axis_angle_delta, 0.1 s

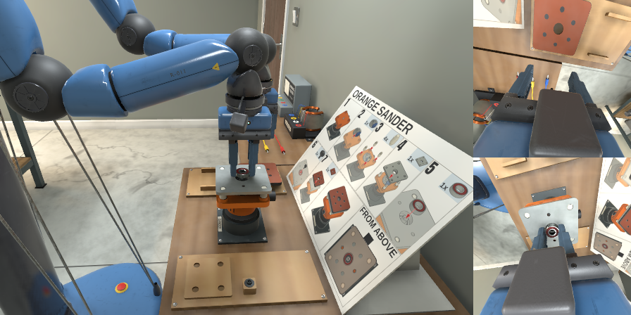R 500 -163 140, 0 0 -100, 100 -5 0, 26. L 573 83 108, 0 0 -100, -100 4 0, 72. Base. Camera 424 -671 443, 11 87 -47, 99 -11 2

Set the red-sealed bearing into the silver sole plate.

right position: 0.0 -0.1 -0.3; gripper: 0.0
left position: 0.0 0.0 0.0
base: 0.0 0.0 0.0
